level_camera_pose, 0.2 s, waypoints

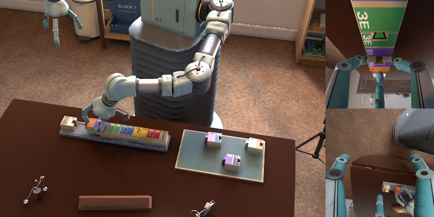R -414 971 1469, 0 100 0, 85 0 -52, 142, tips 0 -82 147, 71 41 147, -71 41 147. L -267 1175 1146, -48 87 10, 26 24 -94, 44, tips 0 33 146, 29 -17 146, -21 -12 144. Base. Camera 1238, 0 69 72, 100 0 0
R396743617500600500585500448142t500500500i500500500m500500500 L433794537452587510526524406044t500500500i500500500m500500500 B500500500

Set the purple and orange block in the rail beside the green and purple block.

L433796536453588510526524406029t500488496i488515494m501500499
